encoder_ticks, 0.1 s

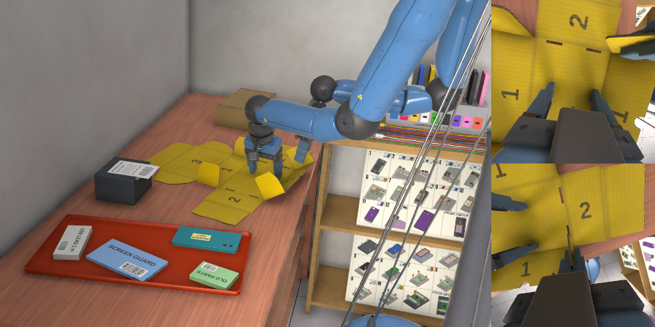R joints -22 -5 100 -5 -83 21, 425 -97 48, 22 0 -98, 1 -100 0, 6. L joints -20 16 68 18 -78 -72, 494 -7 18, 0 -31 -95, -100 0 0, 70. Torso joints 775. Base. Camera -100 1321 725, 40 -81 -43, -89 -46 4
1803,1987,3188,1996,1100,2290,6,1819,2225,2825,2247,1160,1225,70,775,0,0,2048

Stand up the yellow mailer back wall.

1826,2039,3141,2025,1033,2271,42,1820,2231,2789,2247,1183,1213,70,773,0,0,2048
